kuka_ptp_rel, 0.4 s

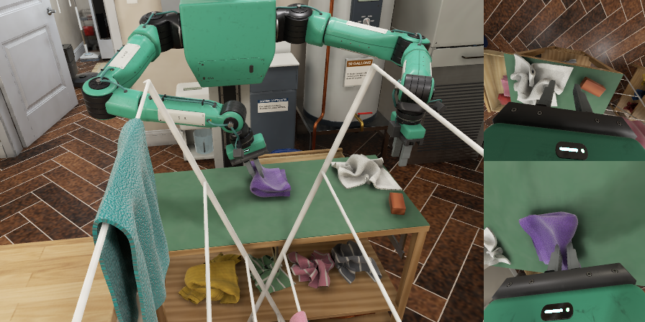R joints 77 22 -93 100 80 -66 78, 537 40 881, 1 31 -95, -1 -95 -31, 11. L joints 71 60 -72 89 -98 94 116, 606 437 946, -5 0 -100, 100 -2 -5, 38. Torso joints 651. Base. Camera 1498 -81 1531, -85 7 -53, 10 99 -4

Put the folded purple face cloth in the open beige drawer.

R: PTP_REL {A1 1.30, A2 0.21, A3 2.48, A4 1.81, A5 1.42, A6 -0.73, A7 1.45}
R: GRIP(5.5)
